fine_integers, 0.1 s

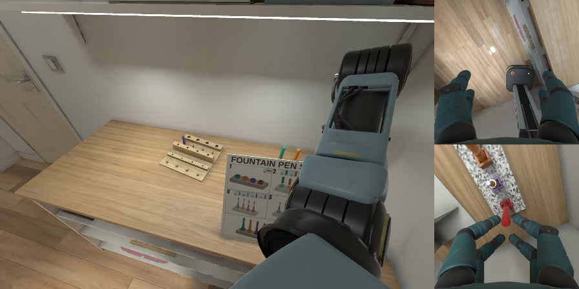R 101 -737 142, 1 0 -100, 9 -100 0, 19, tips 18 -17 131, 19 18 132, -19 11 130, -19 -10 130. L 509 213 340, 0 0 -100, 0 -100 0, 112, tips 19 66 131, 19 -66 131, -19 -66 131, -19 66 131. Base. Head -46 41. Camera 112 -62 634, 52 -54 -66, -72 -70 0
10064,-73658,14204,-31365,-1348,-83,1917,1821,-1716,13116,1857,1821,13155,-1857,1128,13032,-1857,-1033,13040,50893,21282,34040,-31405,-3,33,11170,1857,6610,13105,1857,-6608,13104,-1857,-6608,13104,-1857,6613,13102,0,0,0,-7986,7207

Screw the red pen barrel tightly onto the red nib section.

10070,-73703,14249,-31364,-1391,-61,2240,1820,-1923,13129,1857,1926,13163,-1857,1809,13128,-1857,-1802,13135,50871,21298,34050,-31420,-4,45,11170,1857,6610,13104,1857,-6608,13104,-1857,-6608,13104,-1857,6614,13101,2,-1,-2,-7972,7205
